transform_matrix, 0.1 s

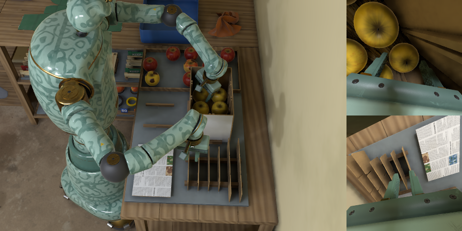R 485 -322 187, -1 1 -100, -99 13 1, 24. L 523 79 89, -23 17 -96, -63 72 28, 76. Base. Camera 483 -1120 1454, -5 61 -79, 100 5 -2
right matrix: -0.130 -0.991 -0.013 0.485 -0.992 0.130 0.009 -0.322 -0.007 0.014 -1.000 0.187; gripper: 0.024
left matrix: -0.738 -0.633 -0.233 0.523 -0.672 0.721 0.168 0.079 0.062 0.281 -0.958 0.089; gripper: 0.076
base: 0.000 0.000 0.000

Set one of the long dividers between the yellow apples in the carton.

right matrix: -0.087 -0.996 -0.014 0.531 -0.996 0.086 0.008 -0.328 -0.007 0.014 -1.000 0.165
left matrix: -0.783 -0.582 -0.219 0.528 -0.617 0.771 0.159 0.073 0.076 0.260 -0.963 0.125
